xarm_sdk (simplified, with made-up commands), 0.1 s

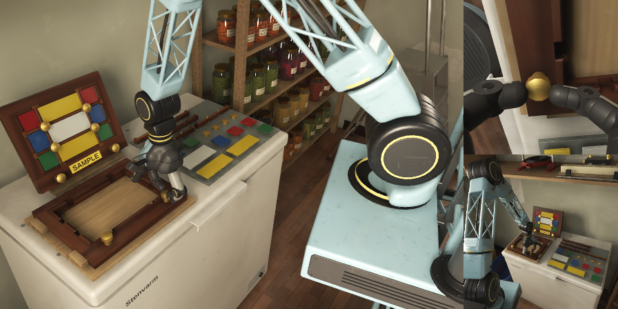R 593 -17 918, -1 0 -100, 90 -43 -1, 20, tips 0 -25 158, 30 108 170, 0 18 160, -30 104 171. Base. Camera 141 690 1649, 28 -76 -58, -93 -37 4
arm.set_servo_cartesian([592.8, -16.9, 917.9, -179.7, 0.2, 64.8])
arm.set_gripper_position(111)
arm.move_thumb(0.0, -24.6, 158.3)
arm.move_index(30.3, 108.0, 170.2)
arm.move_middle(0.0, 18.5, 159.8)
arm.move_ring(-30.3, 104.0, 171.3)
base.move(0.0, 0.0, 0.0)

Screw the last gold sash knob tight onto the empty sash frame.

arm.set_servo_cartesian([590.2, -15.2, 915.8, -179.9, 0.6, 34.8])
arm.set_gripper_position(27)
arm.move_thumb(0.0, -16.6, 154.3)
arm.move_index(30.3, 110.0, 168.2)
arm.move_middle(0.0, 5.5, 153.8)
arm.move_ring(-30.3, 99.0, 174.3)
